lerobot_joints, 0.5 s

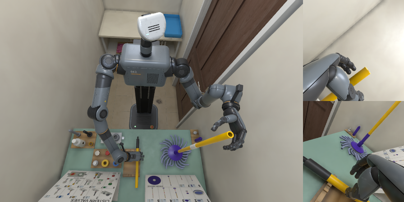R joints 69 23 -133 49 23 39 50, 554 -38 903, -1 9 -100, -4 100 9, 36, tips 17 21 124, 26 73 125, 6 73 125, -15 73 121. L joints 23 36 28 138 52 -72 98, 524 296 1590, 58 -82 1, -82 -58 -1, 60, tips 16 -8 124, 27 -84 125, 6 -85 124, -16 -85 121. Torso joints 894. Base. Camera 616 6 2051, -44 5 -90, -1 100 6
{"right_j1.pos": 69.0, "right_j2.pos": 23.2, "right_j3.pos": -133.2, "right_j4.pos": 49.3, "right_j5.pos": 22.7, "right_j6.pos": 39.0, "right_j7.pos": 50.3, "right_grip.pos": 37, "right_thumb_x.pos": 17.0, "right_thumb_y.pos": 20.7, "right_thumb_z.pos": 123.7, "right_index_x.pos": 25.9, "right_index_y.pos": 73.0, "right_index_z.pos": 125.2, "right_middle_x.pos": 5.6, "right_middle_y.pos": 72.5, "right_middle_z.pos": 124.6, "right_ring_x.pos": -14.9, "right_ring_y.pos": 72.6, "right_ring_z.pos": 121.3, "left_j1.pos": 22.7, "left_j2.pos": 35.7, "left_j3.pos": 28.4, "left_j4.pos": 138.0, "left_j5.pos": 52.0, "left_j6.pos": -72.4, "left_j7.pos": 98.2, "left_grip.pos": 62, "left_thumb_x.pos": 16.5, "left_thumb_y.pos": -8.4, "left_thumb_z.pos": 123.8, "left_index_x.pos": 27.0, "left_index_y.pos": -84.4, "left_index_z.pos": 125.0, "left_middle_x.pos": 5.6, "left_middle_y.pos": -85.0, "left_middle_z.pos": 124.4, "left_ring_x.pos": -16.0, "left_ring_y.pos": -85.0, "left_ring_z.pos": 121.0, "t1.pos": 893.6, "forward.pos": 0.0, "left.pos": 0.0, "turn_left.pos": 0.0}

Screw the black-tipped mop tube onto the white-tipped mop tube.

{"right_j1.pos": 58.8, "right_j2.pos": 14.9, "right_j3.pos": -132.5, "right_j4.pos": 29.0, "right_j5.pos": 19.6, "right_j6.pos": 46.2, "right_j7.pos": 52.6, "right_grip.pos": 13, "right_thumb_x.pos": 18.4, "right_thumb_y.pos": 40.1, "right_thumb_z.pos": 119.4, "right_index_x.pos": 24.8, "right_index_y.pos": 58.4, "right_index_z.pos": 122.0, "right_middle_x.pos": 5.6, "right_middle_y.pos": 64.4, "right_middle_z.pos": 123.3, "right_ring_x.pos": -14.8, "right_ring_y.pos": 68.6, "right_ring_z.pos": 121.3, "left_j1.pos": 22.2, "left_j2.pos": 35.5, "left_j3.pos": 29.5, "left_j4.pos": 138.3, "left_j5.pos": 52.9, "left_j6.pos": -72.7, "left_j7.pos": 97.6, "left_grip.pos": 37, "left_thumb_x.pos": 16.5, "left_thumb_y.pos": -21.4, "left_thumb_z.pos": 123.9, "left_index_x.pos": 25.9, "left_index_y.pos": -73.4, "left_index_z.pos": 125.0, "left_middle_x.pos": 5.6, "left_middle_y.pos": -73.0, "left_middle_z.pos": 124.5, "left_ring_x.pos": -14.9, "left_ring_y.pos": -72.9, "left_ring_z.pos": 121.0, "t1.pos": 893.5, "forward.pos": 0.0, "left.pos": 0.0, "turn_left.pos": 0.0}
